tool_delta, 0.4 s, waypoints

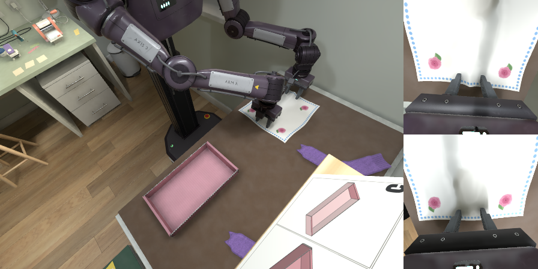R 175 711 488, 0 100 0, 69 0 -73, 44. L 336 711 636, 0 100 0, -69 0 73, 44. Base. Camera 736, -12 84 53, 99 14 0

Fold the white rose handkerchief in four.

R500500501500500500494 L500500501500500500494
